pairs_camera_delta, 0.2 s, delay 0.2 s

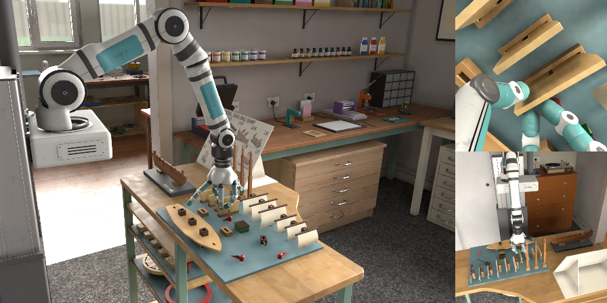R -20 190 1481, -1 95 31, 52 27 -81, 17, tips 0 -17 146, 112 -36 130, 10 13 146, -10 13 146, -112 -37 129. Base. Camera 703, 2 -95 -31

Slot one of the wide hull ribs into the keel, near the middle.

position x=+0 y=+5 z=+2 rotation rx=+0.0 ry=+0.0 rz=-0.1 thumb thumb_x=+0 thumb_y=+1 thumb_z=+0 index index_x=+0 index_y=+0 index_z=+0 middle middle_x=-1 middle_y=+0 middle_z=+0 ring ring_x=+0 ring_y=+0 ring_z=+0 little little_x=+0 little_y=+0 little_z=+0
